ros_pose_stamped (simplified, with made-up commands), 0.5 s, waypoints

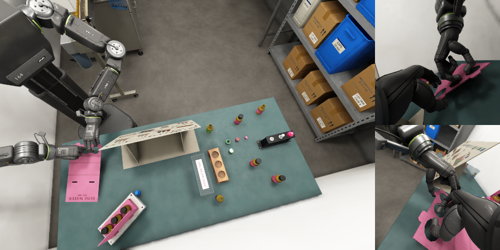R 460 -164 58, -13 19 -97, 81 58 0, 5, tips 15 26 90, 15 49 92, 5 38 53, -8 35 48, -18 35 43. L 506 -119 69, 24 -45 -86, -54 68 -50, 35, tips 13 -16 104, 20 -63 105, 5 -63 105, -8 -33 55, -18 -32 50. Base. Camera 1002 -28 853, -22 30 -93, 82 57 -1
right_pose: {position: {x: 0.4601, y: -0.1637, z: 0.0584}, orientation: {x: -0.455, y: -0.883, z: -0.056, w: 0.103}}
right_gripper: {position: 0.0052}
right_thumb: {thumb_x: 0.0146, thumb_y: 0.0256, thumb_z: 0.0904}
right_index: {index_x: 0.0154, index_y: 0.0492, index_z: 0.0917}
right_middle: {middle_x: 0.0052, middle_y: 0.0376, middle_z: 0.0531}
right_ring: {ring_x: -0.0080, ring_y: 0.0354, ring_z: 0.0476}
right_little: {little_x: -0.0180, little_y: 0.0346, little_z: 0.0431}
left_pose: {position: {x: 0.5056, y: -0.1191, z: 0.0692}, orientation: {x: -0.307, y: 0.914, z: -0.260, w: 0.046}}
left_gripper: {position: 0.0345}
left_thumb: {thumb_x: 0.0127, thumb_y: -0.0159, thumb_z: 0.1041}
left_index: {index_x: 0.0196, index_y: -0.0627, index_z: 0.1051}
left_middle: {middle_x: 0.0053, middle_y: -0.0635, middle_z: 0.1049}
left_ring: {ring_x: -0.0084, ring_y: -0.0335, ring_z: 0.0550}
left_little: {little_x: -0.0179, little_y: -0.0325, little_z: 0.0497}
base: {forward: 0.0000, left: 0.0000, turn_left: 0.000}

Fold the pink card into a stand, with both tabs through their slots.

right_pose: {position: {x: 0.4599, y: -0.1640, z: 0.0586}, orientation: {x: -0.455, y: -0.883, z: -0.055, w: 0.103}}
right_gripper: {position: 0.0332}
right_thumb: {thumb_x: 0.0127, thumb_y: 0.0084, thumb_z: 0.0923}
right_index: {index_x: 0.0127, index_y: 0.0707, index_z: 0.0928}
right_middle: {middle_x: 0.0052, middle_y: 0.0366, middle_z: 0.0614}
right_ring: {ring_x: -0.0080, ring_y: 0.0344, ring_z: 0.0526}
right_little: {little_x: -0.0181, little_y: 0.0334, little_z: 0.0486}
left_pose: {position: {x: 0.5057, y: -0.1191, z: 0.0692}, orientation: {x: -0.307, y: 0.914, z: -0.260, w: 0.046}}
left_gripper: {position: 0.0348}
left_thumb: {thumb_x: 0.0129, thumb_y: -0.0158, thumb_z: 0.1041}
left_index: {index_x: 0.0196, index_y: -0.0629, index_z: 0.1051}
left_middle: {middle_x: 0.0053, middle_y: -0.0635, middle_z: 0.1048}
left_ring: {ring_x: -0.0085, ring_y: -0.0335, ring_z: 0.0548}
left_little: {little_x: -0.0176, little_y: -0.0325, little_z: 0.0497}
